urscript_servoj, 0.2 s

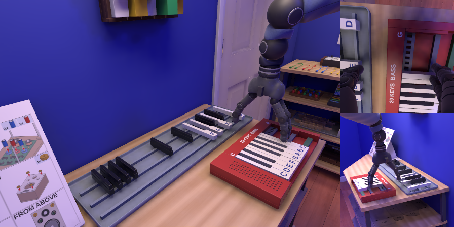R joints 118 47 -126 111 -69 12 -33, 723 -320 63, 1 1 -100, -100 -6 -1, 152, tips 0 -89 176, 15 87 178, -15 88 178. Torso joints 577. Base. Camera 442 356 438, 66 -61 -43, -69 -72 -3
servoj([2.0646, 0.8130, -2.1933, 1.9328, -1.2112, 0.2116, -0.5721])
rq_move(0)
set_thumb([0.000, -0.089, 0.176])
set_index([0.015, 0.087, 0.178])
set_middle([-0.015, 0.088, 0.178])
set_torso([0.577])
set_base([0.000, 0.000, 0.0000])

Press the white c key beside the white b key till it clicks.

servoj([2.0570, 0.8201, -2.1942, 1.9438, -1.1964, 0.1799, -0.5653])
set_thumb([0.000, -0.090, 0.176])
set_middle([-0.015, 0.087, 0.178])
set_base([0.000, 0.000, -0.0001])
